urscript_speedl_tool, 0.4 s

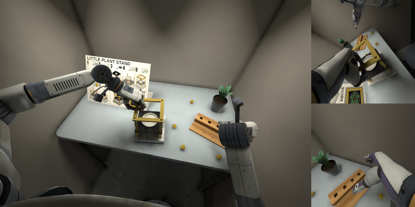R 351 487 310, 6 76 64, 100 0 -10, 96, tips 15 -12 123, 21 106 124, 4 106 125, -13 107 122, -28 104 102. L -88 478 383, 10 99 -1, -99 10 10, 4, tips 17 -33 106, 18 -60 109, 7 -43 66, -9 -41 58, -18 -34 61. Base. Camera 1480, 0 75 66, 100 0 0

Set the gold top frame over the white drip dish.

speedl(in_tool([0.000, 0.000, 0.000, 0.00, 0.00, 0.00]), a=5) # right
rq_move(0) # right
set_thumb([0.000, 0.000, 0.000]) # right
set_index([0.000, 0.000, 0.000]) # right
set_middle([0.000, 0.000, 0.000]) # right
set_ring([0.000, 0.000, 0.000]) # right
set_little([0.000, 0.000, 0.000]) # right
speedl(in_tool([0.001, 0.005, 0.032, 0.00, 0.01, 0.01]), a=5) # left
rq_move(255) # left
set_thumb([0.000, 0.000, 0.000]) # left
set_index([0.000, 0.000, 0.000]) # left
set_middle([0.000, 0.000, 0.000]) # left
set_ring([0.000, 0.000, 0.000]) # left
set_little([0.000, 0.000, 0.000]) # left
set_base([0.000, 0.000, 0.000])
